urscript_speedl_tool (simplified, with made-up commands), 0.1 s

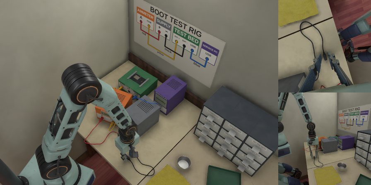R -44 1126 542, 0 100 0, -76 0 -65, 28. Base. Camera 1902, 1 76 64, 100 -1 0

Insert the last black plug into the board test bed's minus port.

speedl(in_tool([-0.002, -0.002, 0.019, 0.00, 0.00, 0.00]), a=5)
rq_move(204)
set_base([0.000, 0.000, 0.00])
